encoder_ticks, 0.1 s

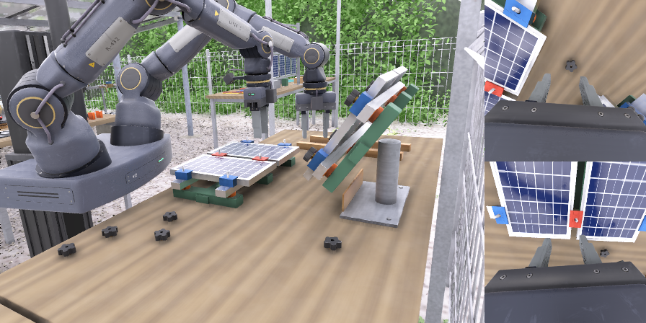R joints -26 58 22 76 -38 67 68, 467 108 158, 2 0 -100, 12 99 0, 48. L joints 2 51 2 66 -25 64 -67, 603 231 124, 0 0 -100, 98 21 0, 50. Torso joints 579. Base. Camera 671 -834 362, -26 92 -29, 97 25 -5
1752,2707,2297,2913,1618,2808,2817,48,2070,2634,2075,2804,1768,2775,1285,50,579,0,0,2048

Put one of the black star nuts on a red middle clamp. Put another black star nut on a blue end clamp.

1824,2638,2328,2954,1590,2818,2616,48,2051,2660,2027,2792,1808,2746,1489,50,579,0,0,2048
